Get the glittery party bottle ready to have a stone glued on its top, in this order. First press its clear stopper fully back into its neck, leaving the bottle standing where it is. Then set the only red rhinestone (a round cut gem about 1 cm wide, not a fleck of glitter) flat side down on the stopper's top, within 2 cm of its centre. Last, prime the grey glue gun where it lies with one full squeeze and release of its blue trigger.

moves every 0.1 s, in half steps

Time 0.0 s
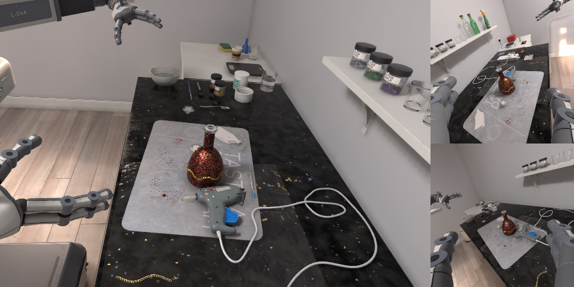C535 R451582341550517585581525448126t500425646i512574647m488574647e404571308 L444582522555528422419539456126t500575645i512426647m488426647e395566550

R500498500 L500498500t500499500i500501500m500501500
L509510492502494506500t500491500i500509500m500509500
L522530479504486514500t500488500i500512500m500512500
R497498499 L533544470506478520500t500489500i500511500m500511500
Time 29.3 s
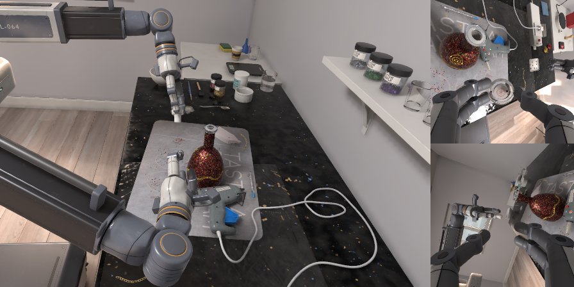C535 R492613388503505600536593494034t500474646i512525646m488525646e467603335 L484610447526579445490446417030t500524645i512477646m488476646e443563478

L527500504537500505500
L528500503537500505500
L527500502534498505500
L527502502534498505500
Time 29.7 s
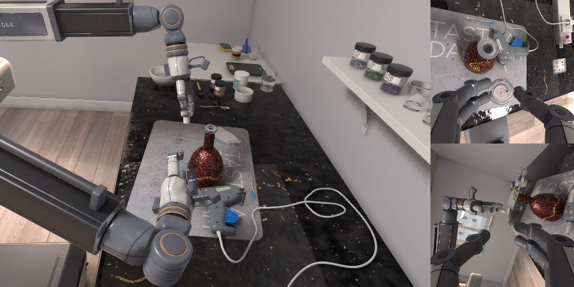C535 R492613388503505600536593494034t500474646i512525646m488525646e467603335 L491611448523592468492469405030t500524645i512477646m488476646e451558468

L527502502537500505500
L528500503537500505500
L528500503535500506500
L520500502527500504500
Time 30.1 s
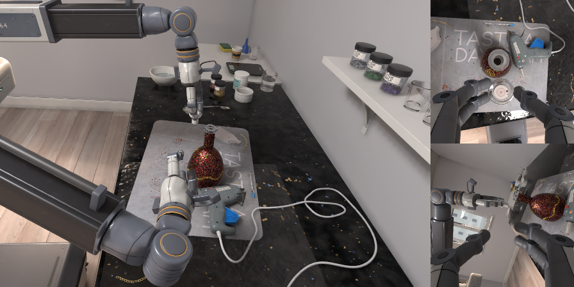C535 R492613388503505600536593494034t500474646i512525646m488525646e467603335 L497612450519598493493494400030t500524645i512477646m488476646e460555456

L507500500513500501500
hold
hold
hold
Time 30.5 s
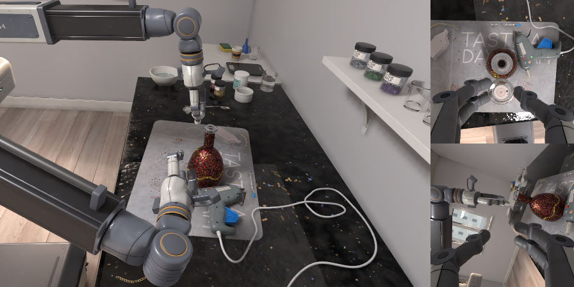C535 R492613388503505600536593494034t500474646i512525646m488525646e467603335 L498613450519598499493500400030t500524645i512477646m488476646e462555453

L516496499
L535496499
L539500499
L535502499
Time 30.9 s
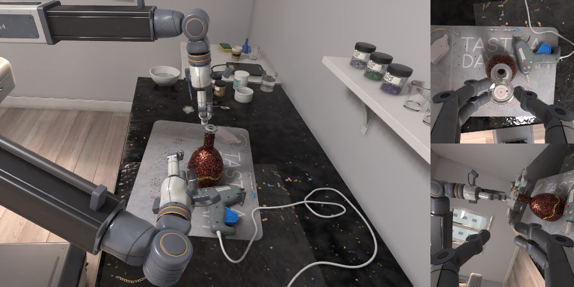C535 R492613388503505600536593494034t500474646i512525646m488525646e467603335 L504613449519598499493500400030t500524645i512477646m488476646e468555453

L526502500
L516502499
L506500501
L500498500
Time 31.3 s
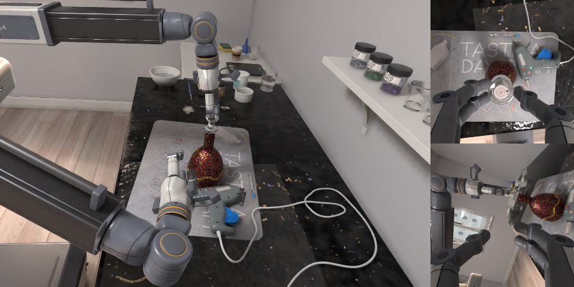C535 R492613388503505600536593494034t500474646i512525646m488525646e467603335 L509614449519598498493500400030t500524645i512477646m488476646e472556453

hold
hold
L496502500
L494504502
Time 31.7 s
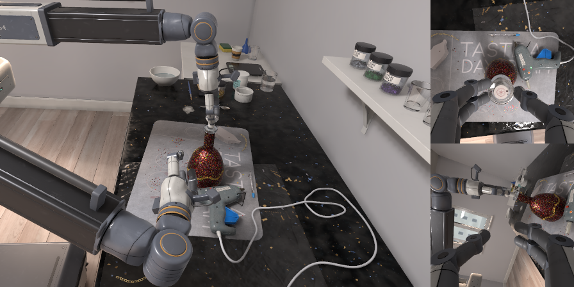C535 R492613388503505600536593494034t500474646i512525646m488525646e467603335 L509614449519598498493500400030t500524645i512477646m488476646e472556453

hold
hold
L498498501
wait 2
L498500501
L498502501
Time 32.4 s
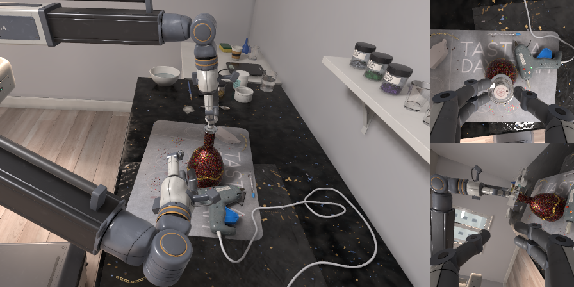C535 R492613388503505600536593494034t500474646i512525646m488525646e467603335 L508615449519598498493500400030t500524645i512477646m488476646e472557453

L498504501
L498504501
L497502499
hold
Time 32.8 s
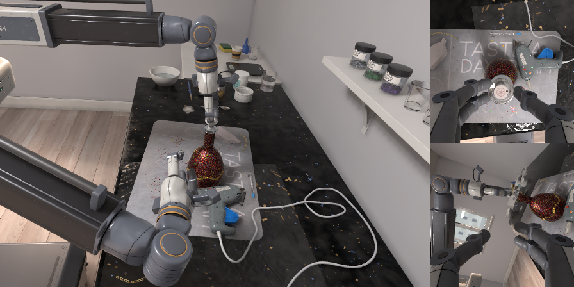C535 R492613388503505600536593494034t500474646i512525646m488525646e467603335 L508616449519598498493500400030t500524645i512477646m488476646e472558453

hold
L498496501
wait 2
L498502501
L498508501
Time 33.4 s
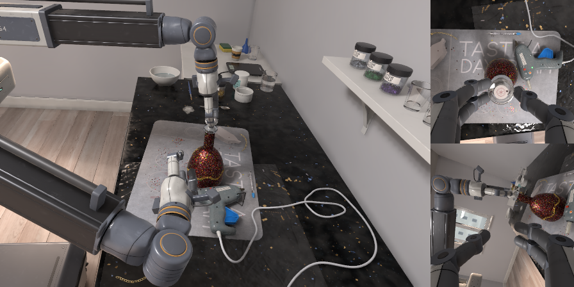C535 R492613388503505600536593494034t500474646i512525646m488525646e467603335 L509617449519598498493500400030t500524645i512477646m488476646e472558453

L498510501
L497510499
L497508499
L497504499
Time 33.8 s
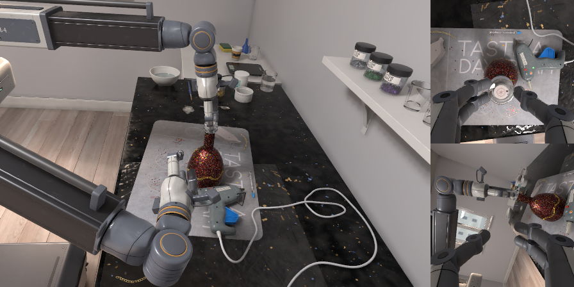C535 R492613388503505600536593494034t500474646i512525646m488525646e467603335 L509620449519598498493500400030t500524645i512477646m488476646e472561453

L498500501
hold
L498498501
hold
Lt500491497i500507498m500508498
Lt500497499i500503499m500503499
Lt500501500i500499500m500499500
Lt500502500i500498500m500498500
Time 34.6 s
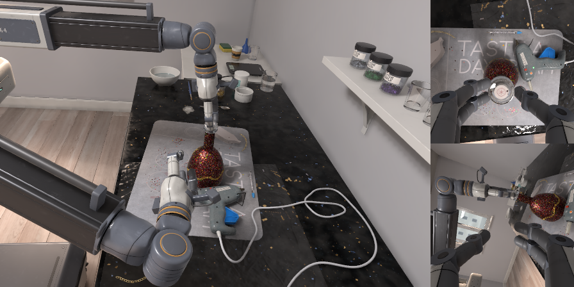C535 R492613388503505600536593494034t500474646i512525646m488525646e467603335 L509620449519598498493500400033t500526645i512476646m488475647e472561453

Lt500503500i500497500m500497500
Lt500504500i500496500m500496500
Lt500506500i500494500m500495500
Lm500496500
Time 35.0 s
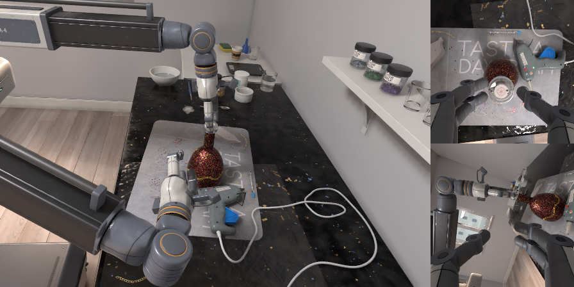C535 R492613388503505600536593494034t500474646i512525646m488525646e467603335 L509620449519598498493500400043t500531645i512471646m488471647e472561453

hold
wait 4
L498496501
L498492501
L498484501
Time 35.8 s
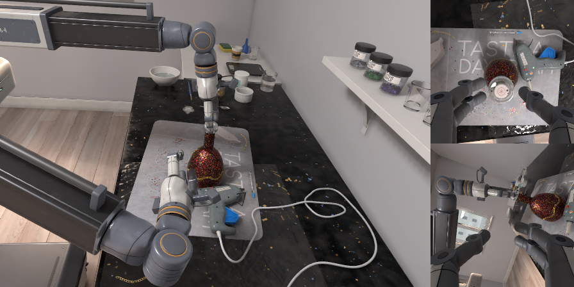C535 R492613388503505600536593494034t500474646i512525646m488525646e467603335 L509620449519598498493500400047t500533645i512469646m488469647e472561453

L497478499
L497476499
L498478504
L499484517
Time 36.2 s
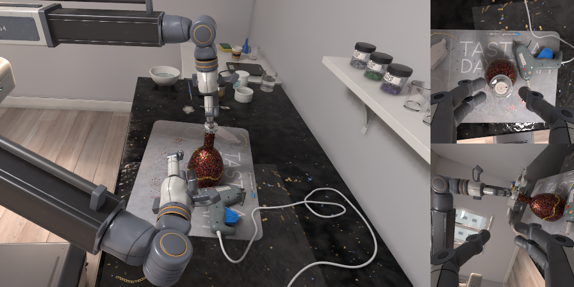C535 R492613388503505600536593494034t500474646i512525646m488525646e467603335 L509615449519598498493500400047t500533645i512469646m488469647e472557453

L501494531
L500500538
L500506538
L499506524
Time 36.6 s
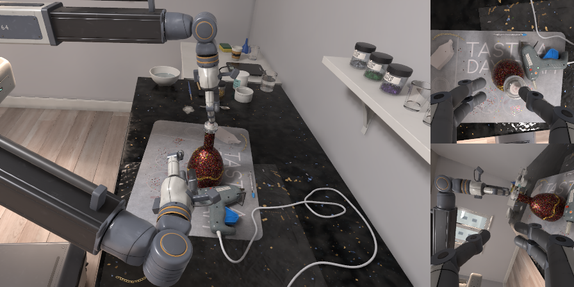C535 R492613388503505600536593494034t500474646i512525646m488525646e467603335 L509616456519598498493500400047t500533645i512469646m488469647e473558459

L498506508
L497508499
L497510499
L498510501
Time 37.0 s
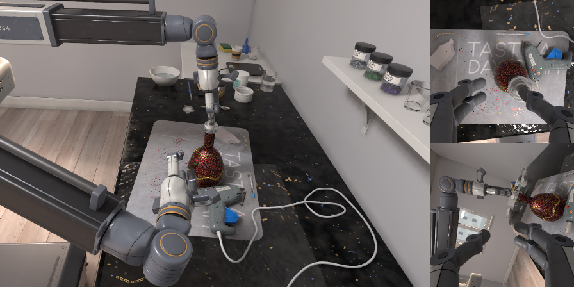C535 R492613388503505600536593494034t500474646i512525646m488525646e467603335 L509618457519598498493500400046t500532645i512469646m488469647e472559460

L498514501
L498520501
L498526501
L497532502t500501502
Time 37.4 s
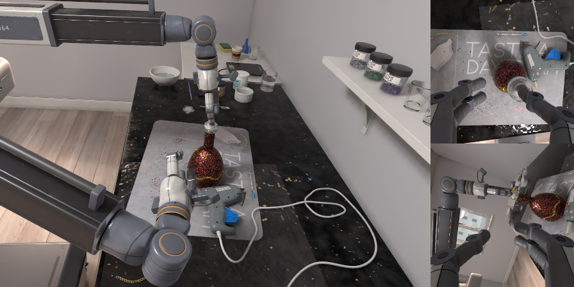C535 R492613388503505600536593494034t500474646i512525646m488525646e467603335 L509618457520598497493498400045t500531644i512469646m488469647e472560461

L498536504
L498536504t500502503
Lt500503503
hold
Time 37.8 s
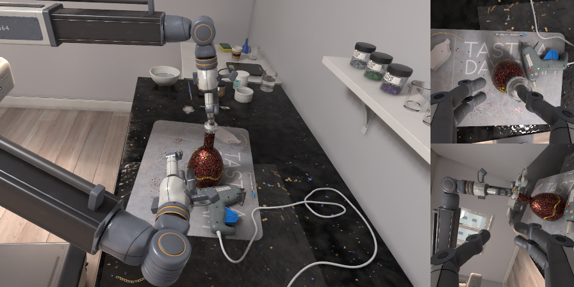C535 R492613388503505600536593494034t500474646i512525646m488525646e467604335 L509618457520598495493496400045t500531644i512469646m488469647e472560461

Lt500504503
L499538503t500504504
L499542503
L499548503t500505504
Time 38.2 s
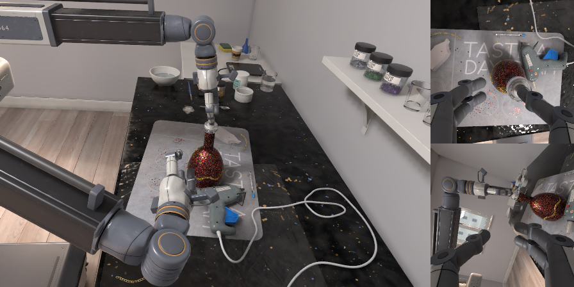C535 R492613388503505600536593494034t500474646i512525646m488525646e467603335 L509618457520598494493495400045t500530645i512469646m488469647e472560462

L498550504
Lt500506504
L504502502500500500500
Lt500506504
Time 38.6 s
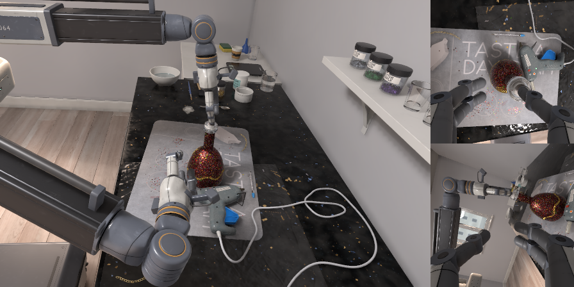C535 R492613388503505600536593494034t500474646i512525646m488525646e467604335 L510618458520598491494492401048t500534648i512469646m488469647e472560463

R501498502 Lt500506502
L498506497t500501500
Lt500500499
L499506498507500500500
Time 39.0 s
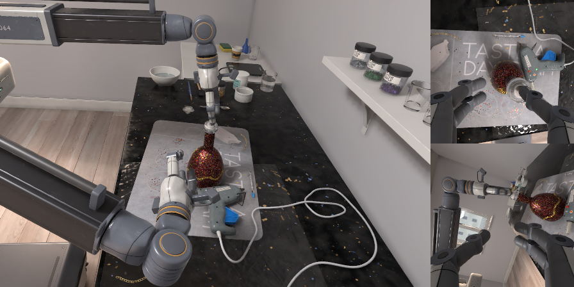C535 R492613388503505600536593494034t500474646i512525646m488525646e467603335 L510618457520598493493494400047t500533647i512469646m488469647e472560463

L497506499514500503500t500501499
L494498499517500504500
L494484499t500500499
L491470501
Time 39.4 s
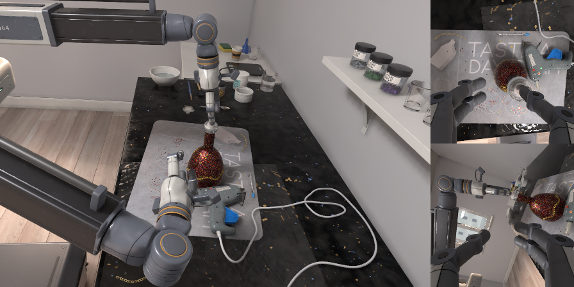C535 R492613388503505600536593494034t500474646i512525646m488525646e467603335 L509616457519598500493501400048t500534646i512469646m488469647e473558459

L478464502t500499500
L471470502t500499500
hold
hold
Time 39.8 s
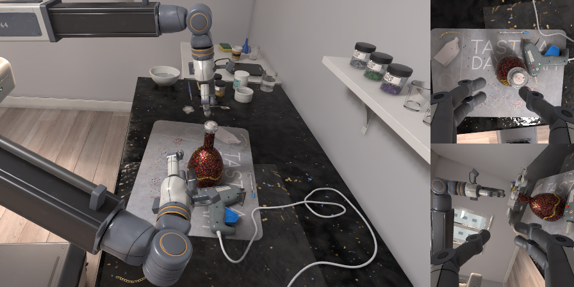C535 R492613388503505600536593494034t500474646i512525646m488525646e467603335 L505611457519598500493502400047t500533646i512469646m488469647e469554459

L498498501
hold
hold
L471498499t500502500i500497500m500497500
L447504498502502499500t500511500i500489500m500489500
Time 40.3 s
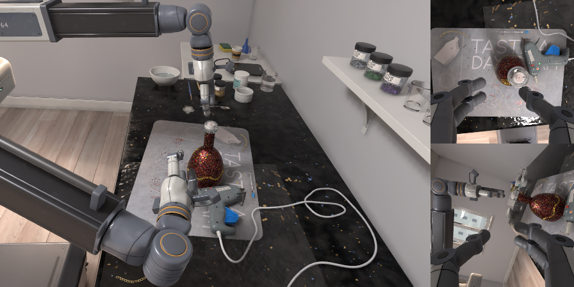C535 R492613388503505600536593494034t500474646i512525646m488525646e467603335 L504611457519598500493502400048t500533646i512468646m488468647e467554459

L439530487504506495500t500519500i500481500m500481500
L447562477506512491500t500524500i500476500m500475500
L456580469508516490500t500526500i500473500m500473500
L463586464508516490500t500522500i500479500m500478500
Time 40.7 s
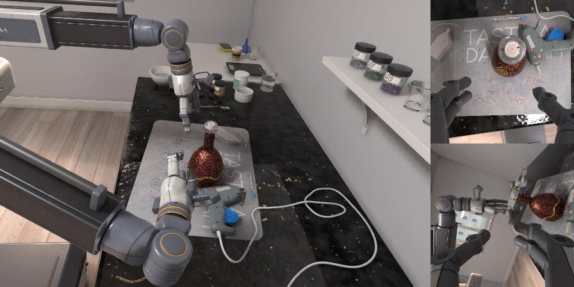C535 R492613388503505600536593494034t500474646i512525646m488525646e467603335 L493623453524597503486506401099t500559646i512442647m488442647e453564454

L466586465507514488500t500513500i500484499m500484499
L467586464507516488500t500509499
L468586466509518487500i500496500
L471584469509516487500m500499500
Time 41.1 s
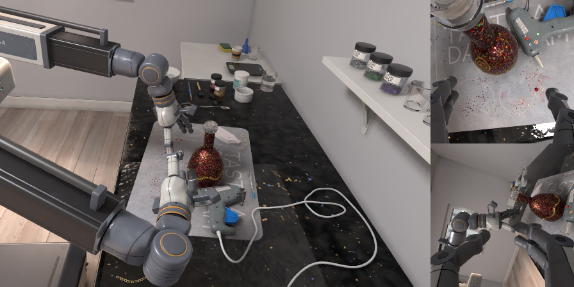C535 R492613388503505600536593494034t500474646i512525646m488525646e467603335 L486642445533594505475514404126t500575645i512426646m488426646e442581447

L475578476506510491500
L483570485502506496500
L491560494
L494548499
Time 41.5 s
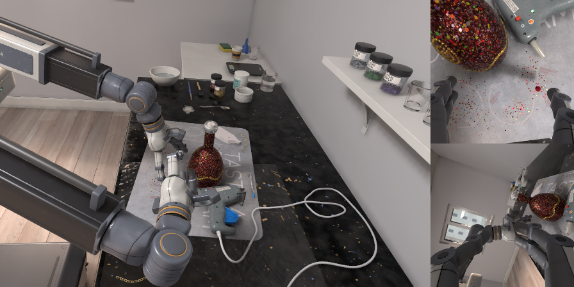C535 R492613388503505600536593494034t500474646i512525646m488525646e467603335 L483658442537593506470518406126t500576645i512426647m488426647e436595443

L497526499
L498506501
hold
hold
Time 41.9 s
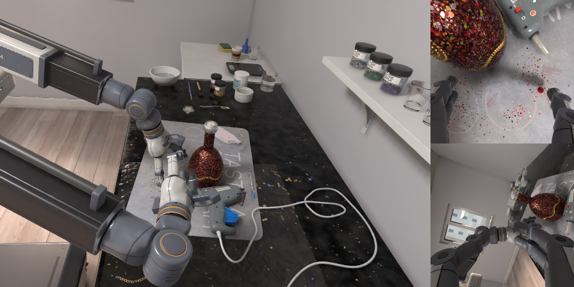C535 R492613388503505600536593494034t500474646i512525646m488525646e467603335 L483661442537593506470518406126t500576645i512426647m488426647e436598443

Rt500505499i500497500m500496500 L503504508
Rt500506499i500496500 L507512515
Rt500505500i500496500m500496500 L506518513
Rt500500501i500499500m500499500 L502518506
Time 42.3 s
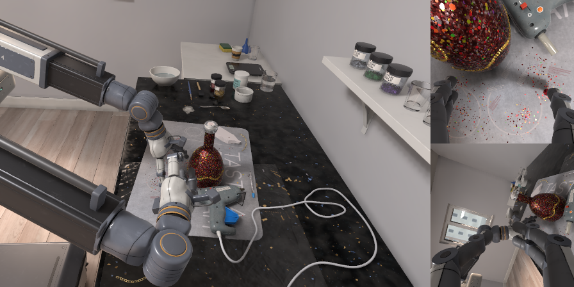C535 R492613388503505600536593494026t500479645i512522646m488521646e467603335 L484664444536593506470517406126t500576645i512426647m488426647e438600445

Rt500503499i500498499m500497499 L498516501
Rt500501500i500498500m500498500 L498512501
Rt500505499i500498500m500498500 L498508501
Rt500508498i500495499m500495499 L497504502
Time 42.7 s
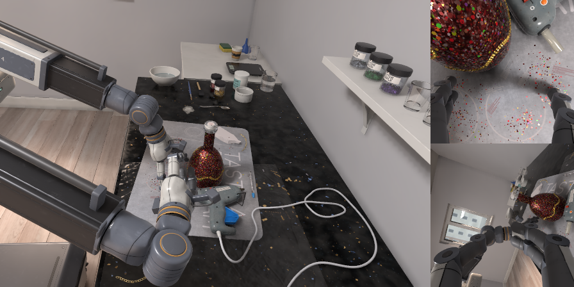C535 R492613388503505600536593494022t500481645i512520646m488519646e467603335 L484667444537593505470517406126t500576645i512426647m488426647e438603445

Rt500499500i500499500m500500501 L493504500t500499501
Ri500500501m500501501 L487502499502502499500
L482502497502504499500t500498501
Rt500498501 L477502498503504501500
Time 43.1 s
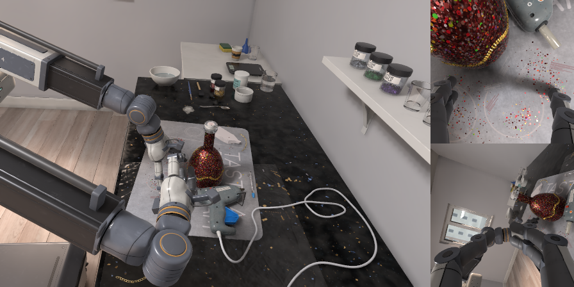C535 R492613388503505600536593494021t500481645i512519647m488519647e467604335 L482667444537593504469516406126t500577645i512426647m488426647e436603445

L472502494503508501500
L467502493503512501500t500498501
L460504493503514501500
L454504491503514501500
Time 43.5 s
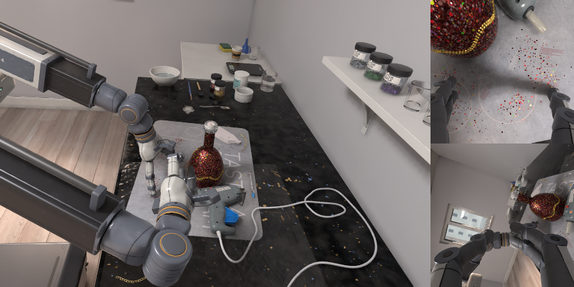C535 R492613388503505600536593494022t500480646i512519647m488519647e467604335 L476667442537593501463516409126t500575646i512426647m488426647e430602446

L454506491502510499500
L458506494503506498500t500498500
L461506494504504500500
L461506494
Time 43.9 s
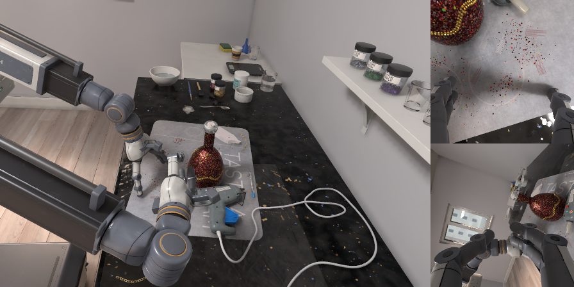C535 R492613388503505600536593494022t500480646i512519647m488519647e467603335 L467667440537593499458516410126t500575645i512426647m488426647e421602446

L462506496
L460504497t500499501
L460504497
L462504496
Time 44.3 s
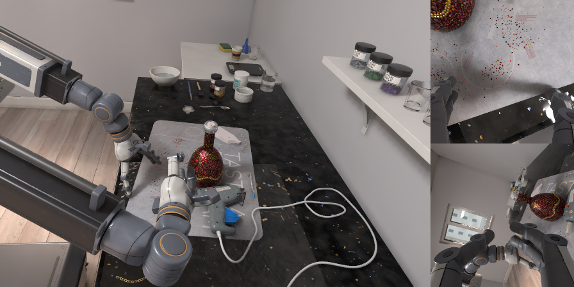C535 R492613388503505600536593494022t500480646i512519647m488519647e467604335 L459667439537593499458516411126t500575645i512426647m488426647e414602445

L469504496
L476500496
L482502497
L486502500t500501500
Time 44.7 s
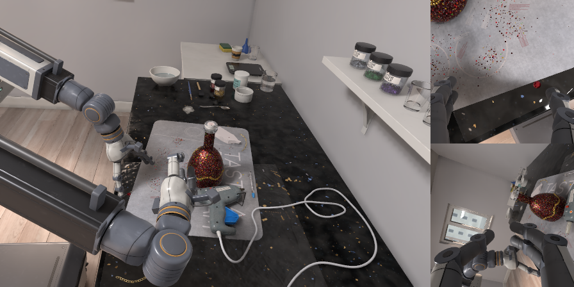C535 R492613388503505600536593494022t500480646i512519647m488519647e467603335 L454668439537593500458516411126t500574646i512426647m488426647e409602444

L488502500
L490502499
L493500500
hold
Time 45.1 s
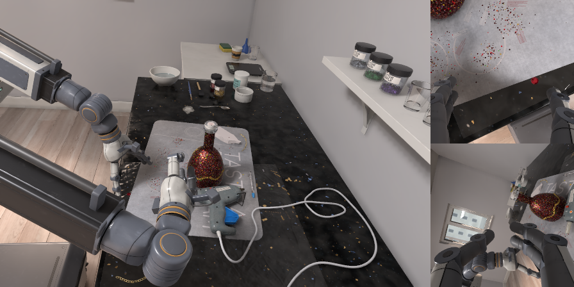C535 R492613388503505600536593494022t500480646i512519647m488519647e467603335 L453668438537593500458516411126t500575646i512426647m488426647e407602444

L496492500
L496482500t500499500
L497464499
L500456500
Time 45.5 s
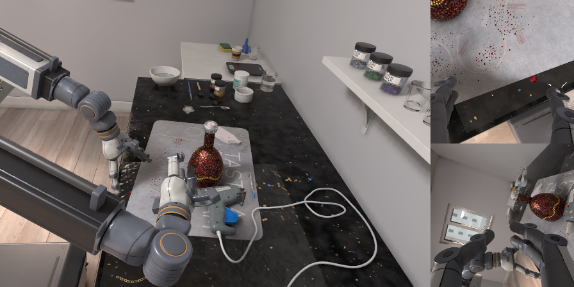C535 R492613388503505600536593494022t500480646i512519647m488519647e467603335 L452664438537593501458517411126t500575646i512426647m488426647e407599444

L500468500
hold
hold
hold
